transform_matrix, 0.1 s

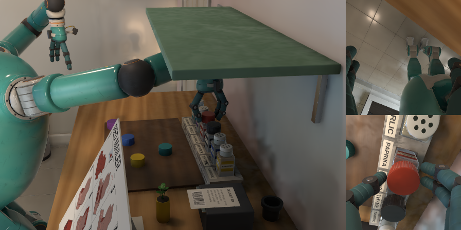R 537 -454 123, -1 1 -100, 98 -18 -1, 49, tips 0 -33 145, 12 32 147, -12 33 147. L 321 197 195, 0 1 -100, 0 -100 -1, 126, tips 0 75 145, 12 -74 147, -12 -74 147. Base. Camera -244 -1289 617, 56 73 -40, 79 -61 0
right matrix: 0.181 0.983 -0.007 0.537 0.983 -0.181 0.008 -0.454 0.006 -0.009 -1.000 0.123; gripper: 0.049; thumb: 0.000 -0.033 0.145; index: 0.012 0.032 0.147; middle: -0.012 0.033 0.147
left matrix: 1.000 0.001 0.003 0.321 0.001 -1.000 0.006 0.197 0.003 -0.006 -1.000 0.195; gripper: 0.126; thumb: 0.000 0.075 0.145; index: 0.012 -0.074 0.147; middle: -0.012 -0.074 0.147
base: 0.000 0.000 0.000

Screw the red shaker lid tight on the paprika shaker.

right matrix: 0.182 0.983 -0.006 0.537 0.983 -0.182 0.007 -0.454 0.006 -0.008 -1.000 0.123; gripper: 0.046; thumb: 0.000 -0.031 0.145; index: 0.012 0.030 0.147; middle: -0.012 0.030 0.146
